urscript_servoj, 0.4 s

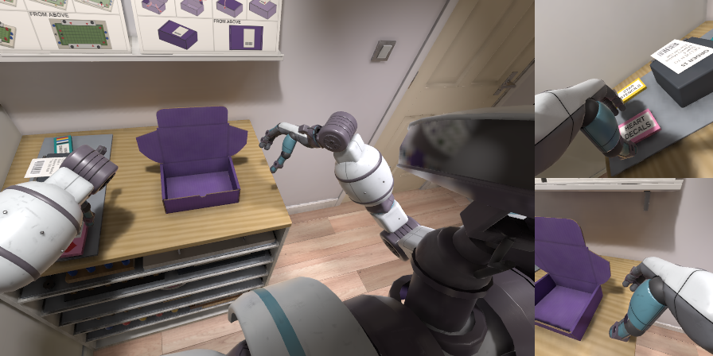R joints 54 25 -25 127 34 -91 60, 657 -33 1018, 3 50 -87, 100 -6 -1, 90, tips 21 3 153, 30 113 155, 6 113 154. L joints 65 74 -48 114 43 -107 114, 596 554 935, 0 2 -100, -10 -99 -2, 74, tips 21 -11 153, 30 -105 154, 6 -105 154. Torso joints 468. Base. Camera 80 272 1630, 59 -32 -74, -33 -93 14
servoj([0.9450, 0.4346, -0.4397, 2.2104, 0.5951, -1.5888, 1.0420]) # right
rq_move(62) # right
set_thumb([0.021, 0.003, 0.153]) # right
set_index([0.030, 0.113, 0.155]) # right
set_middle([0.006, 0.113, 0.154]) # right
servoj([1.1399, 1.2955, -0.8437, 1.9949, 0.7433, -1.8750, 1.9963]) # left
rq_move(97) # left
set_thumb([0.021, -0.011, 0.153]) # left
set_index([0.030, -0.105, 0.154]) # left
set_middle([0.006, -0.105, 0.154]) # left
set_torso([0.468])
set_base([0.000, 0.000, 0.0000])

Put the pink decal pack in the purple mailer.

rq_move(63) # right
set_index([0.030, 0.112, 0.154]) # right
servoj([1.1356, 1.2969, -0.8442, 1.9970, 0.7396, -1.8700, 2.0002]) # left
rq_move(96) # left
set_thumb([0.021, -0.010, 0.153]) # left
set_index([0.030, -0.106, 0.154]) # left
set_middle([0.006, -0.106, 0.154]) # left
